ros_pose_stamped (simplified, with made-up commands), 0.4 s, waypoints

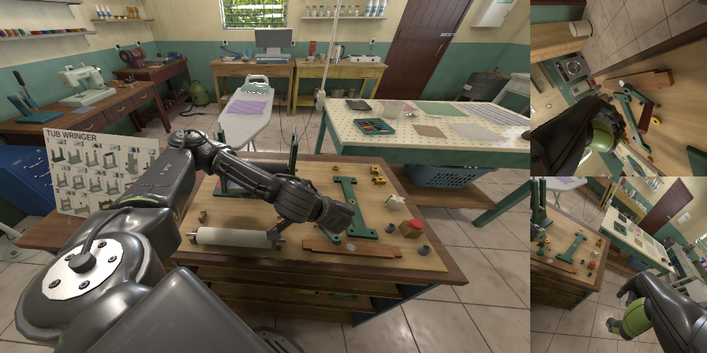R 350 -327 351, 0 0 -100, 97 25 0, 25, tips 15 19 124, 15 75 125, 6 43 74, -10 40 66, -21 39 60. L 452 81 124, 84 22 -49, 1 91 42, 0, tips 16 -45 120, 23 -55 123, 6 -54 121, -10 -43 56, -22 -42 51. Base. Head 36 42. Camera 90 47 532, 60 43 -67, 58 -81 0
right_pose: {position: {x: 0.3498, y: -0.3269, z: 0.3506}, orientation: {x: 0.611, y: 0.792, z: 0.000, w: 0.000}}
right_gripper: {position: 0.0254}
right_thumb: {thumb_x: 0.0146, thumb_y: 0.0189, thumb_z: 0.1241}
right_index: {index_x: 0.0152, index_y: 0.0753, index_z: 0.1250}
right_middle: {middle_x: 0.0064, middle_y: 0.0433, middle_z: 0.0744}
right_ring: {ring_x: -0.0098, ring_y: 0.0400, ring_z: 0.0660}
right_little: {little_x: -0.0214, little_y: 0.0392, little_z: 0.0598}
left_pose: {position: {x: 0.4515, y: 0.0808, z: 0.1243}, orientation: {x: 0.107, y: 0.858, z: 0.188, w: 0.467}}
left_gripper: {position: 0.0000}
left_thumb: {thumb_x: 0.0156, thumb_y: -0.0454, thumb_z: 0.1204}
left_index: {index_x: 0.0227, index_y: -0.0551, index_z: 0.1235}
left_middle: {middle_x: 0.0056, middle_y: -0.0539, middle_z: 0.1211}
left_ring: {ring_x: -0.0100, ring_y: -0.0431, ring_z: 0.0559}
left_little: {little_x: -0.0218, little_y: -0.0416, little_z: 0.0510}
base: {forward: 0.0000, left: 0.0000, turn_left: 0.000}
head: {pan: 0.622, tilt: 0.733}

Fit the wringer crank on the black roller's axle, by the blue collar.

right_pose: {position: {x: 0.3500, y: -0.3270, z: 0.3504}, orientation: {x: 0.611, y: 0.792, z: 0.000, w: 0.000}}
right_gripper: {position: 0.0256}
right_thumb: {thumb_x: 0.0147, thumb_y: 0.0187, thumb_z: 0.1241}
right_index: {index_x: 0.0144, index_y: 0.0755, index_z: 0.1250}
right_middle: {middle_x: 0.0063, middle_y: 0.0433, middle_z: 0.0745}
right_ring: {ring_x: -0.0099, ring_y: 0.0400, ring_z: 0.0657}
right_little: {little_x: -0.0209, little_y: 0.0394, little_z: 0.0592}
left_pose: {position: {x: 0.4641, y: 0.0720, z: 0.1231}, orientation: {x: -0.122, y: 0.910, z: 0.083, w: 0.387}}
left_gripper: {position: 0.0111}
left_thumb: {thumb_x: 0.0146, thumb_y: -0.0334, thumb_z: 0.1244}
left_index: {index_x: 0.0237, index_y: -0.0601, index_z: 0.1255}
left_middle: {middle_x: 0.0066, middle_y: -0.0599, middle_z: 0.1250}
left_ring: {ring_x: -0.0100, ring_y: -0.0401, ring_z: 0.0659}
left_little: {little_x: -0.0208, little_y: -0.0396, little_z: 0.0600}
base: {forward: 0.0000, left: -0.0001, turn_left: 0.000}
